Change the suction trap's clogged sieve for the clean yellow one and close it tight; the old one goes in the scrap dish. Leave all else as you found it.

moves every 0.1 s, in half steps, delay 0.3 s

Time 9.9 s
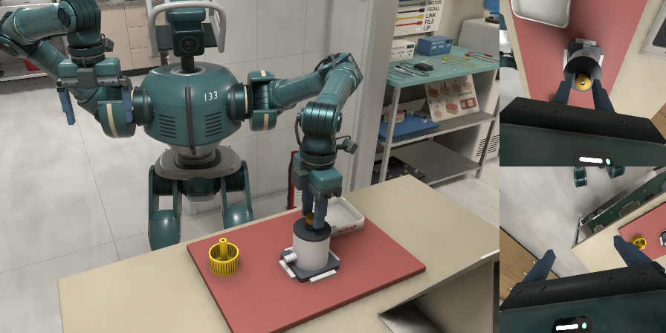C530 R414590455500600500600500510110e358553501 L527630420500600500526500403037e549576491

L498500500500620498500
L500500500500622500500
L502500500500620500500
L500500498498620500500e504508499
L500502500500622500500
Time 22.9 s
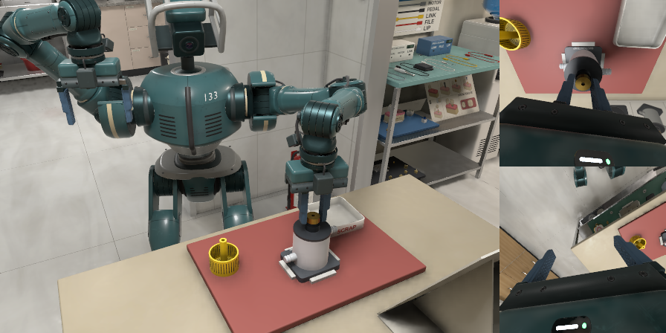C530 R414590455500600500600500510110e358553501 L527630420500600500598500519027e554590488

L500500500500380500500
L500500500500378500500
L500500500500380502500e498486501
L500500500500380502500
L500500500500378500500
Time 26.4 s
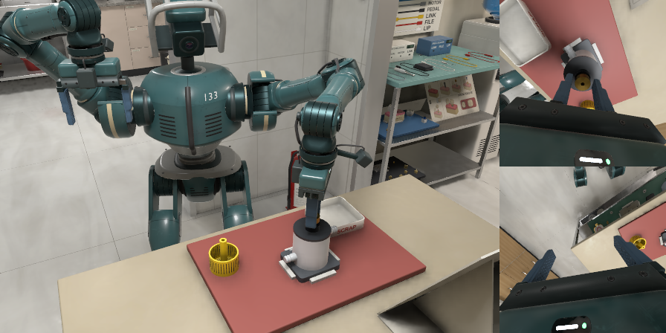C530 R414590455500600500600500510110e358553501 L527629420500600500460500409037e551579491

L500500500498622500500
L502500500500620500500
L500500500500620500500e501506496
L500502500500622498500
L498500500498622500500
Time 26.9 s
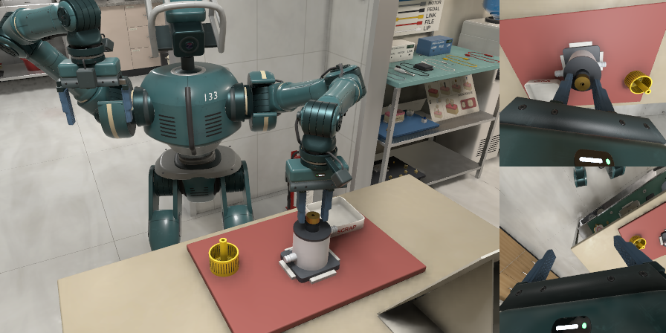C530 R414590455500600500600500510110e358553501 L527629420500600500400500497037e552583490

L500500500500620500500
L502500500500622500500
L500500500500620500500
L500500500498622500500e501504496
L500500500498622500500
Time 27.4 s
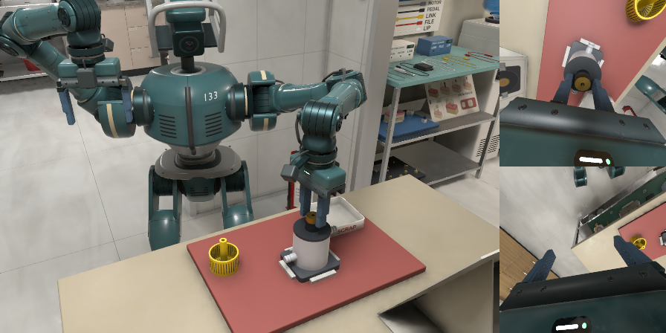C530 R414590455500600500600500510110e358553501 L527629420500600500454500589037e553585489

L500500500500622500500
L500502500500620498500
L500500500500620498500
L500500500500610500463e500502500
L500500500500572500500
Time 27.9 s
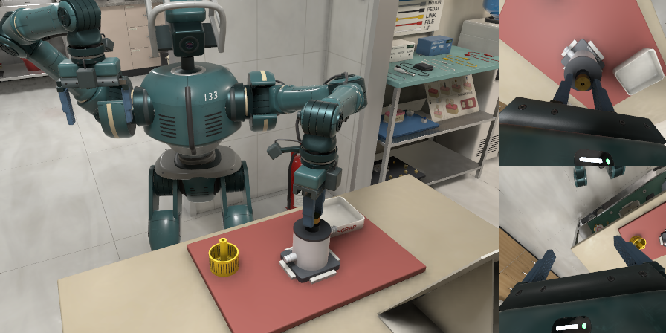C530 R414590455500600500600500510110e358553501 L527629420500600500560501580037e554588488

L500498500500520500500
L500500500500456500500
L500500500500406500500
L500500500500384500500
L500500500500380500500
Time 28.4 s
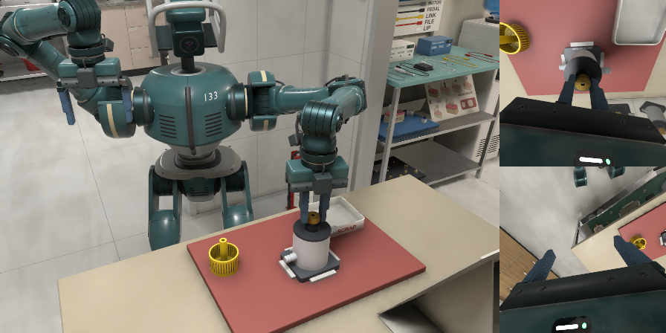C530 R414590455500600500600500510110e358553501 L527629420500600500598500518027e554589488

L500500500500380500500e497488503
L500500500500380500500
L500500500500380502500
L500500500500380502500
L500500500500382500500
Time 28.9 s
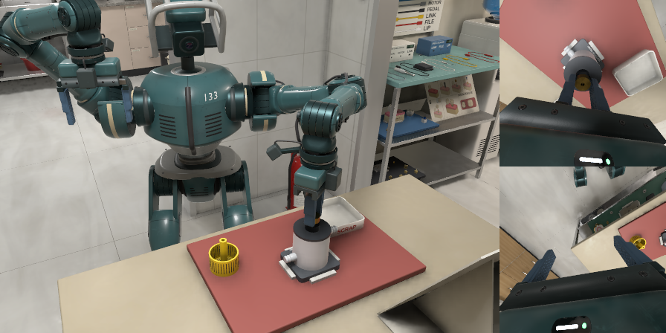C530 R414590455500600500600500510110e358553501 L527629420500600500539500592027e554587489

L500500500500382500500e496486501
L500500500500380502500
L500500500500380502500
L500500500501380502500
L500500500502380500500e491486502
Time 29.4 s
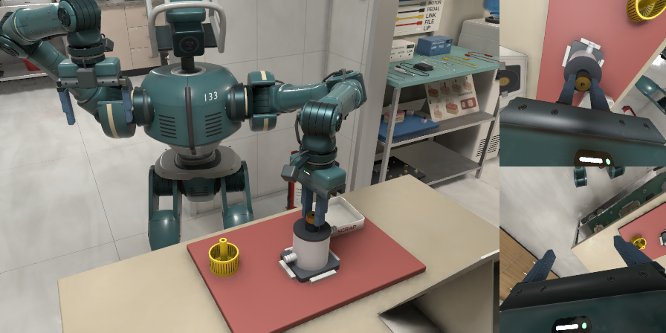C530 R414590455500600500600500510110e358553501 L527629420500600500435500576027e553585489

L500498500502380500500
L500496500500380502500
L500496500500380502500
L500494500500380500500
L500494500500380500500e491480504
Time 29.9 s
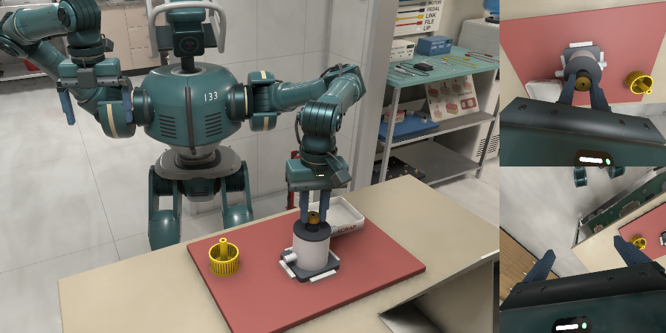C530 R414590455500600500600500509110e358553501 L527629420500600500403500476027e552582490

L500492500500388502500
L500492500500428500500
L500492500500474500500
hold
hold
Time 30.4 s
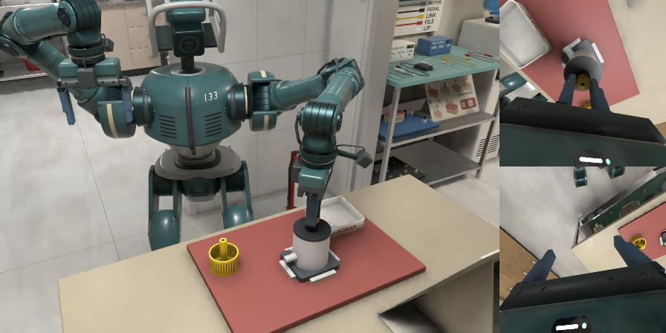C530 R414590455500600500600500510110e358553501 L527629420500600500477500403027e550578491

L500492500500454500500
L500492500500408500500
L500492500500390500500
L500494502500396500500
L500496502500434500500
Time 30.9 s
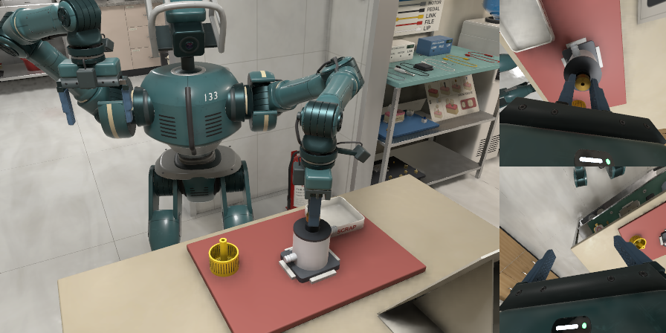C530 R414590455499600500600500510110e358553501 L527629420500600500501500400027e550577491

L500504500500476500500
hold
hold
hold
hold
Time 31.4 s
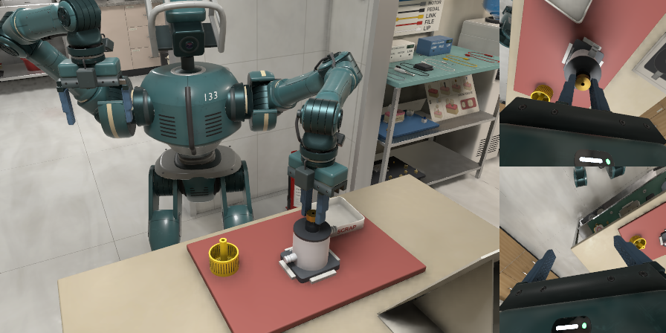C530 R414590455500600500600500510110e358553501 L527628419500600500566500424027e549575491

L500484502
L504468501500502500500
L522464501500516500500
L547472501500538500500
L569484502500572500500e520506511
L575494503500602498500
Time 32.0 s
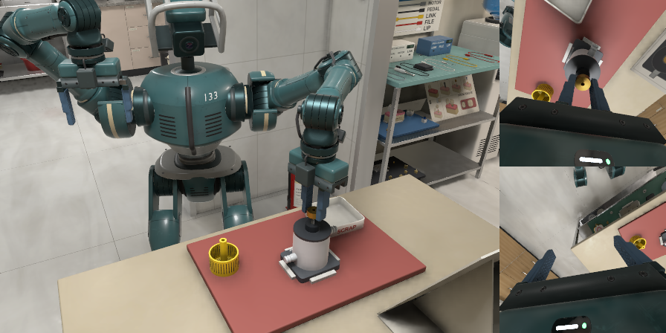C530 R414590455500600500600500510110e358553501 L527625420500600499565500424027e548574492

L577498504500612498500
L576500501500614498500
L578504502498616500500
L576508501498614500500
L573518503499616498500
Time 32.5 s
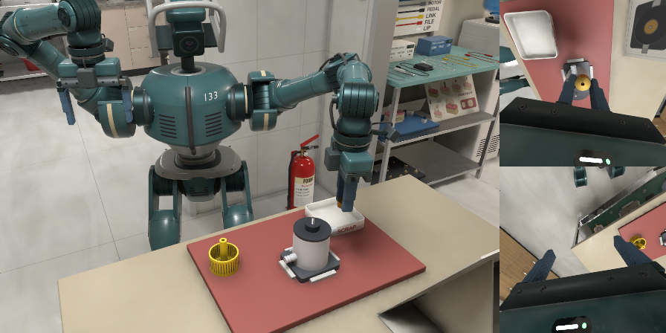C530 R414590455500600500600500510110e358553501 L544621420500600500500500400027e553577494

L571530502500618498500
L564546501500606498500
L555560501498590500500e520528503
L541580501498558500500e523530507
L525598500
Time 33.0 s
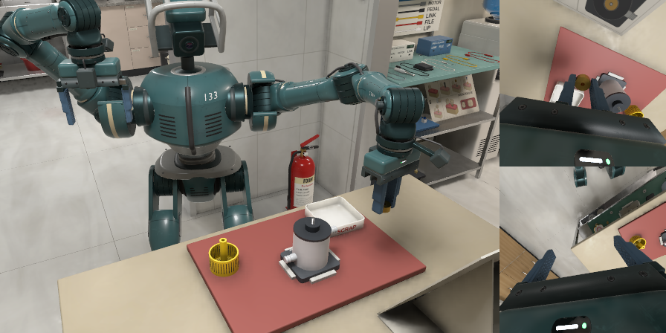C530 R414590455500600500600500510110e358553501 L564625421500600500412500452027e559584495

L513602499
L504592499500500500500
L500566502
L498540501
L500518500
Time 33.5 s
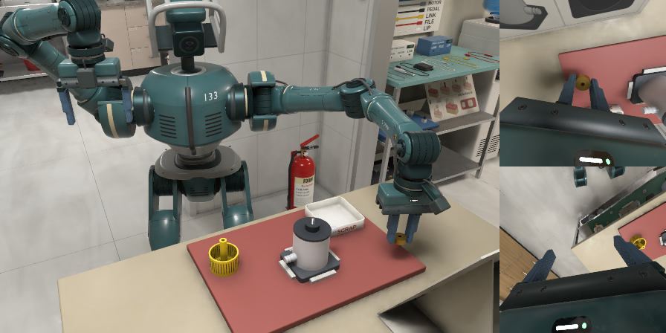C530 R414590455500600500600500510110e358553501 L574647421500600500400500494027e564594496

hold
hold
hold
L500504500500500500515
hold
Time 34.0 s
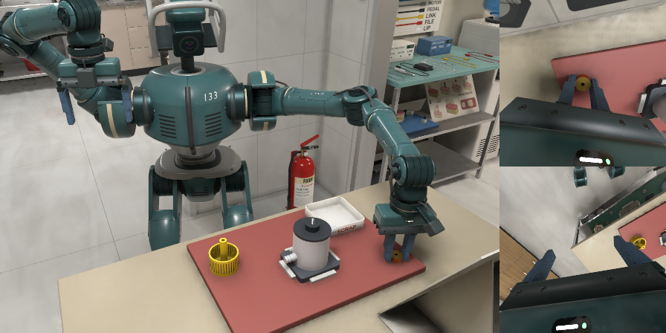C530 R414590455500600500600500510110e358553501 L574657422500600500400500494027e565598496

hold
L500498500
hold
hold
L500474500500520500504
L500446500500544500500
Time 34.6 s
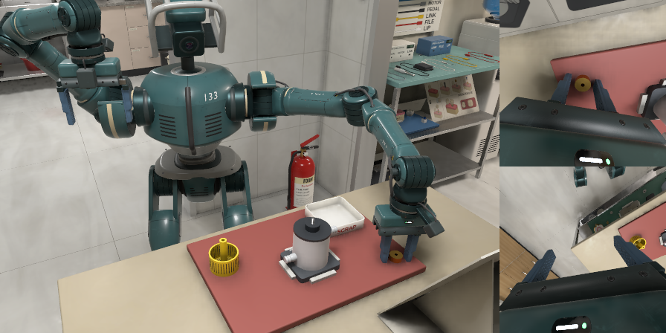C530 R414590455500600500600500510110e358553501 L574658422500600500400500494042e565598496

L498420500500564500500
L496406501500578500500
L482400500500586500500
L463404500500588498500
L437422497500590498500
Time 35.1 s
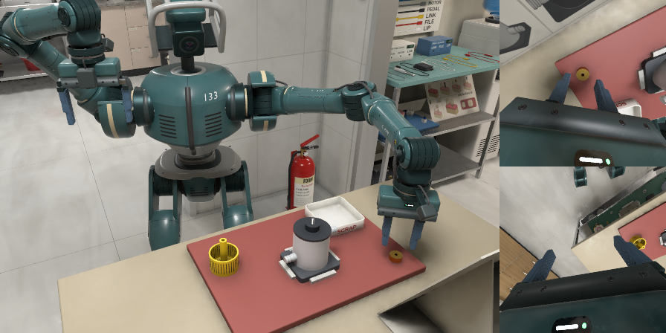C530 R414590455500600500600500510110e358553501 L574645422500600500404500529046e564594496

L415444496500590500500e479468495
L400470497500590500500e482476496
L396488498500588500500e483486492
L392496497500590500500
L394498496500588500500
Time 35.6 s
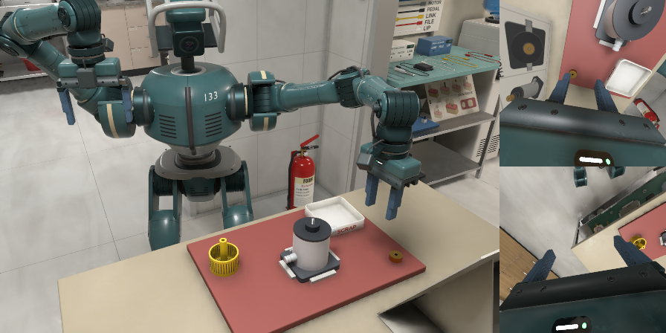C530 R414590455500600500600500510110e358553501 L558624421500600500457500590046e559585494

L404500496500580500500
L418502497500568500500
L453502499501538502500
L484500500501512502500
hold
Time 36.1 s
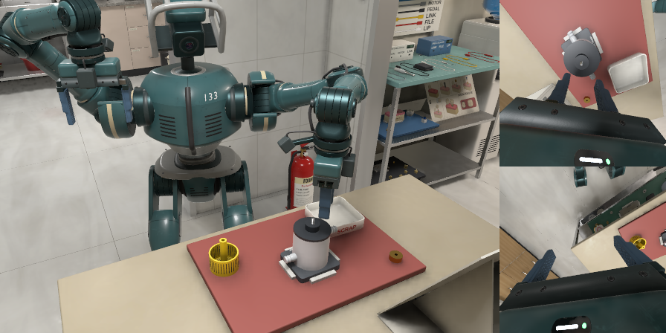C530 R414590455500600500600500510110e358553501 L531623420501600499534500594046e553583491

L500500500500500500500
L500506500
L500530498
L503554497
L502554499
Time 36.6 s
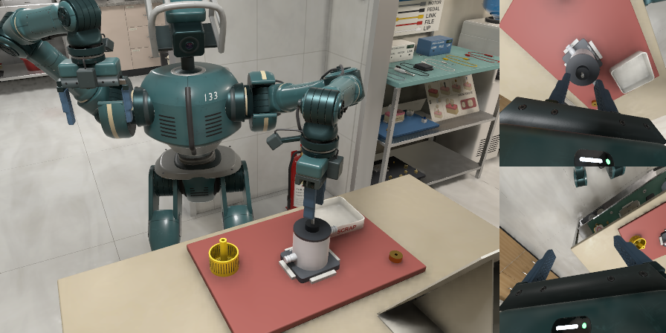C530 R414590455500600500600500510110e358553501 L527624420500600500545500589046e551583489

L502536500
L500516500
hold
hold
L500500500500500500460
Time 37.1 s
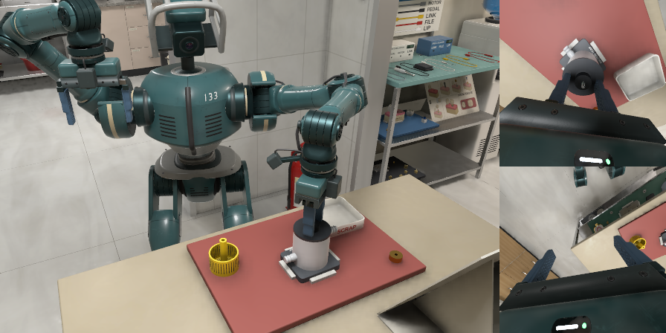C530 R414590455500600500600500510110e358553501 L527634419500600500545500590046e554587489

L500500500500500500460
L500500500500500500460
hold
hold
hold
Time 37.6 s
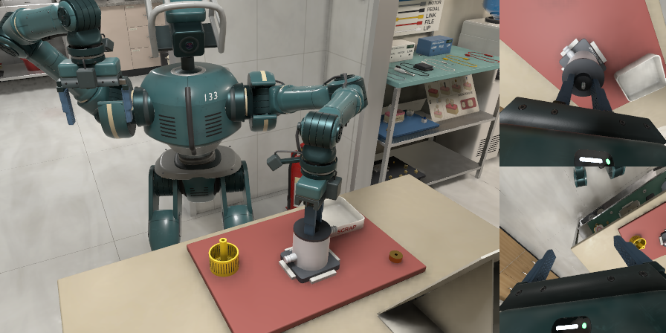C530 R414590455500600500600500510110e358553501 L527634419500600500544500590029e554588489

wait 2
L500478500
L500458500
L500446500e487472503
L503448503
L522456509
L549470518
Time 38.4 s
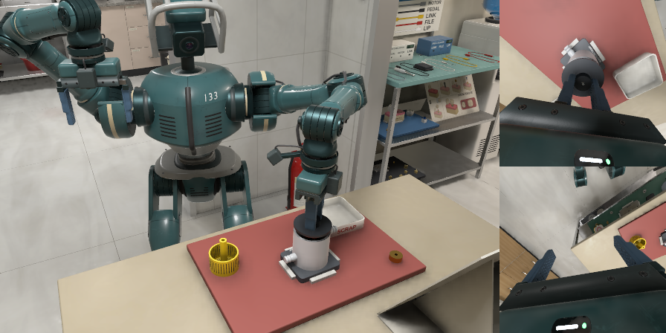C530 R414590455500600500600500510110e358553501 L527630419500600500544500590028e553586489

L576486526
L591498532
L597516535
L593534534
L578560529
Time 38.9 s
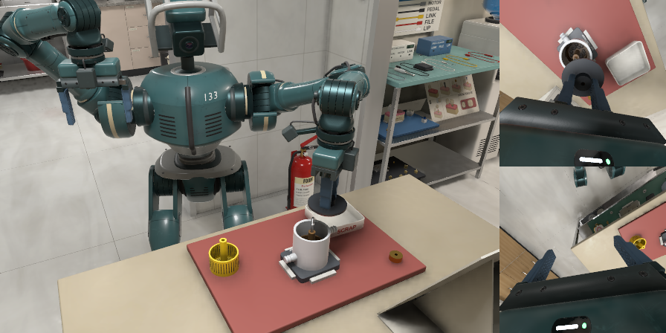C530 R414590455500600500600500510110e358553501 L537620423500600500544500590028e556582493

L559578520e537532533
L537592511e527534523
L519598507e521534515
L508592502
L502574500
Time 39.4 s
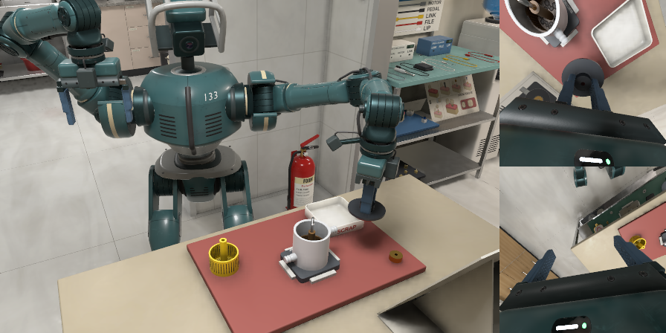C530 R414590455500600500600500510110e358553501 L558632431500600500545500590028e569590504

L498550500
L498530500
L500514500
hold
hold
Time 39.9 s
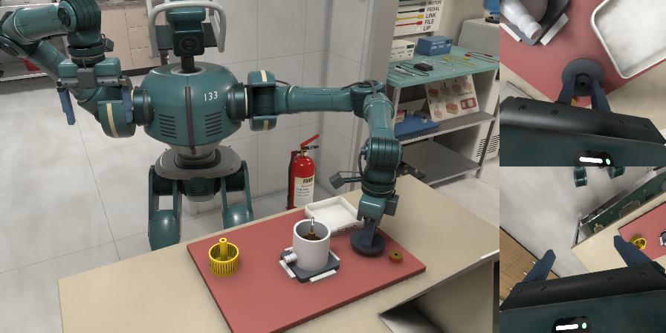C530 R414590455500600500600500510110e358553501 L561654432500600500545500590028e573597506

L502504500498500500517
hold
L500502500
hold
hold
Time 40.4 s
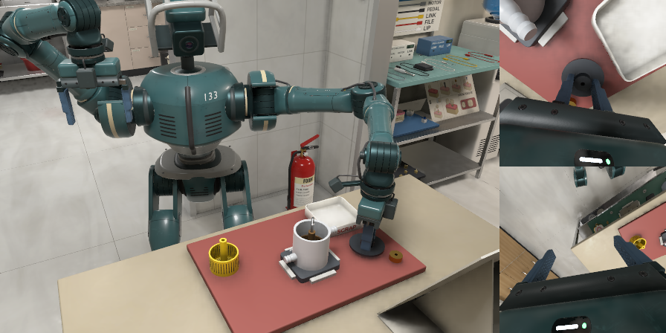C530 R414590455500600500600500510110e358553501 L561655432500600499545501589037e573598506

hold
L501478502502500500483
L501450502
L496420499
L493408496
L477402493
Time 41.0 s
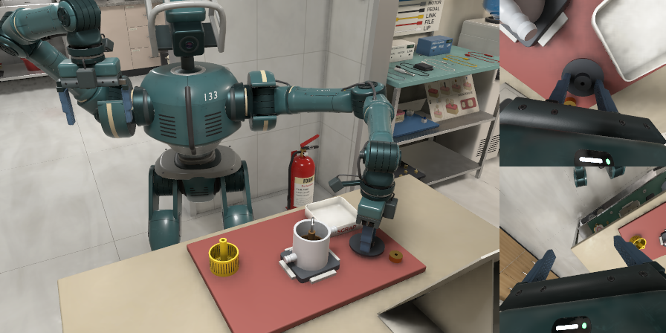C530 R414590455500600500600500510110e358553501 L561654432500600500544500590043e573598506

L458408486e468456478
L435428479
L416450472
L405476467
L403492467
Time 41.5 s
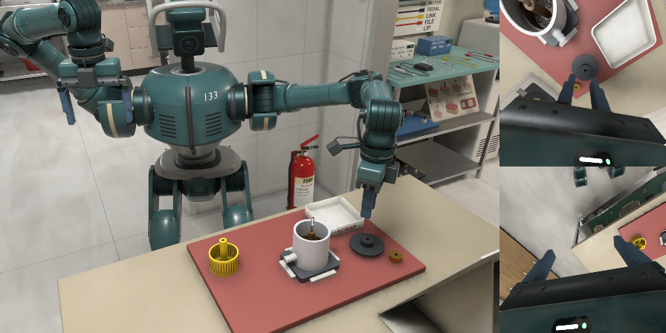C530 R414590455499600500600500510110e358553501 L556631430499600500544500590028e568589503

L409498468
L424500474
L456502486
hold
hold
